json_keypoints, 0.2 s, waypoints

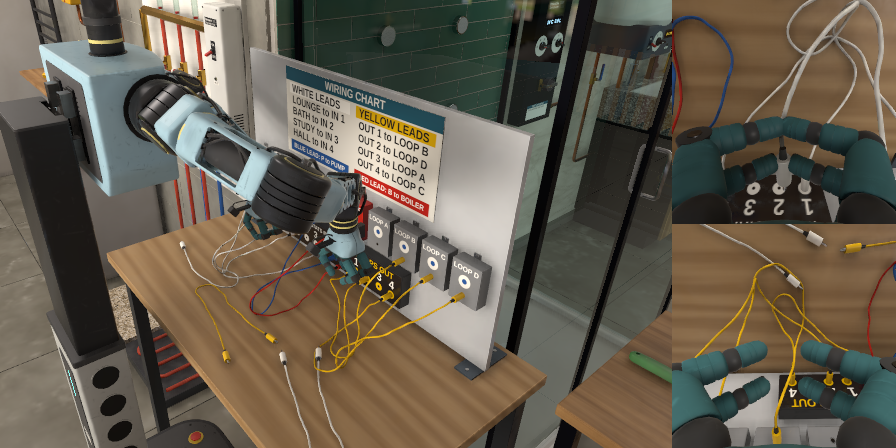R 359 -341 204, 4 0 -100, 0 100 0, 25, tips 19 -20 109, 19 21 109, -19 20 109, -19 -20 109. L 380 37 121, 1 0 -100, 1 100 0, 0, tips 19 4 109, 19 -7 109, -19 -12 107, -19 11 107. Base. Camera -268 -1089 884, 55 68 -49, 78 -62 1
{"right": {"points": [354.1, -341.5, 323.5, 359.0, -363.3, 203.5, 359.1, -318.7, 203.7], "thumb": [18.6, -20.3, 108.8], "index": [18.6, 20.6, 108.7], "middle": [-18.6, 20.1, 109.1], "ring": [-18.6, -20.1, 108.9]}, "left": {"points": [378.6, 36.7, 240.8, 380.4, 47.2, 120.9, 380.3, 27.2, 120.8], "thumb": [18.6, 4.3, 108.7], "index": [18.6, -6.5, 108.5], "middle": [-18.6, -11.8, 107.4], "ring": [-18.6, 10.9, 107.2]}, "base": [0.0, 0.0, 0.000]}

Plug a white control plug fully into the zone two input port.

{"right": {"points": [353.8, -342.0, 323.3, 358.8, -363.8, 203.3, 358.8, -318.9, 203.5], "thumb": [18.6, -20.4, 108.8], "index": [18.6, 21.2, 108.9], "middle": [-18.6, 20.3, 109.5], "ring": [-18.6, -20.3, 109.1]}, "left": {"points": [430.3, 31.6, 189.8, 433.2, 41.1, 69.8, 432.7, 21.1, 69.8], "thumb": [18.6, -8.1, 97.3], "index": [18.6, 12.0, 90.3], "middle": [-18.6, 6.2, 91.9], "ring": [-18.6, -6.9, 91.8]}}
